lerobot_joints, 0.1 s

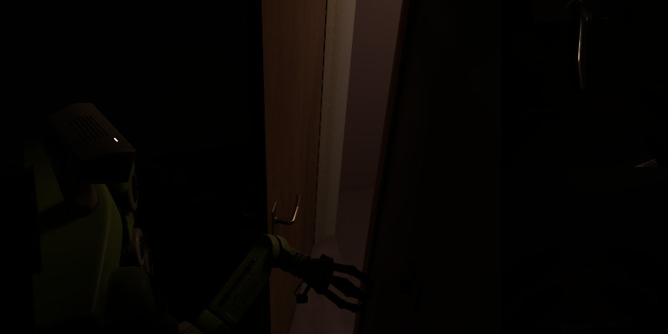R joints -33 -20 76 51 65 99 46, 587 -163 1206, 66 -75 -4, 2 8 -100, 36, tips 18 -26 146, 18 26 147, -18 26 147, -18 -26 147. L joints 77 -18 30 98 117 -125 -33, 380 435 1057, 90 -29 -33, -28 19 -94, 89, tips 19 53 147, 18 -52 147, -18 -52 147, -18 53 147. Torso joints 797. Camera 133 -881 2442, 19 69 -70, 95 -30 -4
{"right_j1.pos": -33.0, "right_j2.pos": -19.7, "right_j3.pos": 76.0, "right_j4.pos": 51.0, "right_j5.pos": 64.7, "right_j6.pos": 99.1, "right_j7.pos": 45.7, "right_grip.pos": 28, "right_thumb_x.pos": 18.4, "right_thumb_y.pos": -25.9, "right_thumb_z.pos": 146.4, "right_index_x.pos": 18.4, "right_index_y.pos": 25.8, "right_index_z.pos": 146.7, "right_middle_x.pos": -18.4, "right_middle_y.pos": 26.4, "right_middle_z.pos": 146.9, "right_ring_x.pos": -18.4, "right_ring_y.pos": -26.3, "right_ring_z.pos": 146.6, "left_j1.pos": 76.6, "left_j2.pos": -18.1, "left_j3.pos": 30.2, "left_j4.pos": 98.3, "left_j5.pos": 117.2, "left_j6.pos": -124.9, "left_j7.pos": -33.3, "left_grip.pos": 71, "left_thumb_x.pos": 18.7, "left_thumb_y.pos": 52.6, "left_thumb_z.pos": 146.7, "left_index_x.pos": 18.4, "left_index_y.pos": -52.4, "left_index_z.pos": 146.6, "left_middle_x.pos": -18.4, "left_middle_y.pos": -52.5, "left_middle_z.pos": 146.7, "left_ring_x.pos": -18.4, "left_ring_y.pos": 53.0, "left_ring_z.pos": 146.5, "t1.pos": 796.9}

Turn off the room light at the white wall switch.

{"right_j1.pos": -33.0, "right_j2.pos": -19.5, "right_j3.pos": 75.9, "right_j4.pos": 50.8, "right_j5.pos": 64.4, "right_j6.pos": 99.5, "right_j7.pos": 45.6, "right_grip.pos": 28, "right_thumb_x.pos": 18.4, "right_thumb_y.pos": -26.0, "right_thumb_z.pos": 146.3, "right_index_x.pos": 18.4, "right_index_y.pos": 25.9, "right_index_z.pos": 146.7, "right_middle_x.pos": -18.4, "right_middle_y.pos": 25.9, "right_middle_z.pos": 146.8, "right_ring_x.pos": -18.4, "right_ring_y.pos": -26.1, "right_ring_z.pos": 146.6, "left_j1.pos": 76.6, "left_j2.pos": -18.1, "left_j3.pos": 30.3, "left_j4.pos": 98.3, "left_j5.pos": 117.2, "left_j6.pos": -124.9, "left_j7.pos": -33.3, "left_grip.pos": 71, "left_thumb_x.pos": 18.7, "left_thumb_y.pos": 52.3, "left_thumb_z.pos": 146.7, "left_index_x.pos": 18.4, "left_index_y.pos": -52.7, "left_index_z.pos": 146.6, "left_middle_x.pos": -18.4, "left_middle_y.pos": -52.8, "left_middle_z.pos": 146.6, "left_ring_x.pos": -18.4, "left_ring_y.pos": 52.8, "left_ring_z.pos": 146.1, "t1.pos": 796.9}
